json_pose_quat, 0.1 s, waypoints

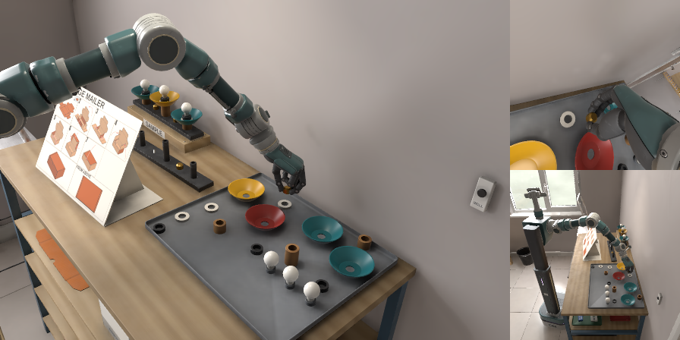R -11 -814 87, 0 1 -100, -60 -80 -1, 14, tips 15 31 124, 24 60 125, 6 60 125, -10 41 57, -21 41 52. Base. Camera -915 -232 787, 76 -40 -52, -45 -89 3
{"arm": {"position": [-0.011, -0.814, 0.087], "rotation": [0.005, -0.949, 0.314, 0.000], "gripper": 0.014, "thumb": [0.015, 0.031, 0.124], "index": [0.024, 0.060, 0.125], "middle": [0.006, 0.060, 0.125], "ring": [-0.010, 0.041, 0.057], "little": [-0.021, 0.041, 0.052]}, "base": [0.000, 0.000, 0.000]}

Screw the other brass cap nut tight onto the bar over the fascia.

{"arm": {"position": [0.035, -0.757, 0.107], "rotation": [0.003, -0.908, 0.418, 0.000], "gripper": 0.000, "thumb": [0.016, 0.043, 0.121], "index": [0.022, 0.054, 0.123], "middle": [0.006, 0.054, 0.123], "ring": [-0.010, 0.043, 0.056]}}
